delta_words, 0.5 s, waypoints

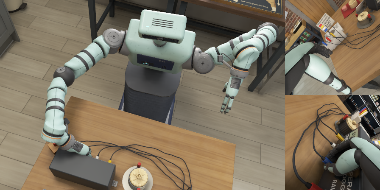R -150 1064 390, 0 100 -1, 95 0 -32, 9, tips 12 28 104, 20 49 106, 6 50 106. L 403 835 551, 0 100 0, 21 0 98, 81, tips 13 10 103, 18 -89 104, 3 -90 105. Base. Camera 1110, 8 83 55, 100 -9 0

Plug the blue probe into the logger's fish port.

R up 21 away 3 tipaway 1 open 19t500488500i500512500m500512500 L down 1 near 1 tipaway 0 B500500500
